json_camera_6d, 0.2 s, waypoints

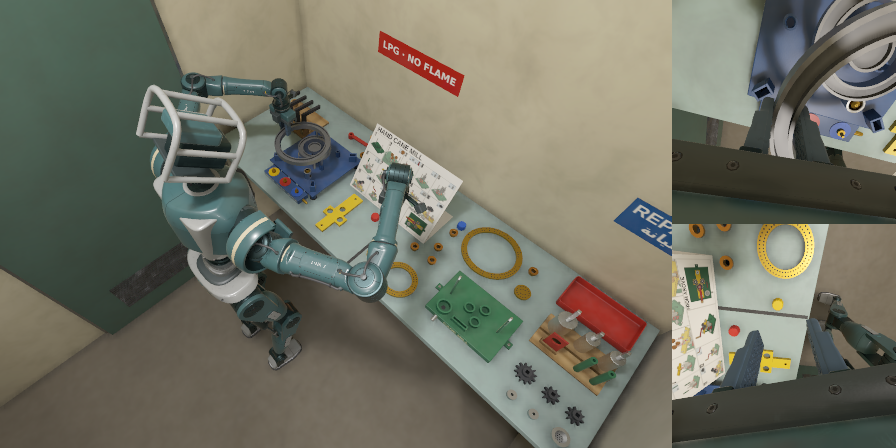R 173 -14 1186, 2 56 83, -46 74 -49, 46. L -212 -392 1603, 1 55 84, 73 57 -38, 22. Base. Camera 2153, -2 -56 -83
{"right": {"position": [0.173, -0.014, 1.186], "rotation": [0.887, 0.371, -0.273, -0.461, 0.743, -0.486], "gripper": 0.046}, "left": {"position": [-0.212, -0.392, 1.603], "rotation": [0.686, -0.612, 0.393, 0.728, 0.572, -0.379], "gripper": 0.022}, "base": [0.000, 0.000, 0.000]}

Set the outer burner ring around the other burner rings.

{"right": {"position": [0.172, -0.014, 1.186], "rotation": [0.887, 0.371, -0.274, -0.461, 0.746, -0.480], "gripper": 0.046}, "left": {"position": [-0.207, -0.383, 1.593], "rotation": [0.497, -0.724, 0.478, 0.867, 0.404, -0.290], "gripper": 0.001}, "base": [0.000, 0.000, 0.001]}
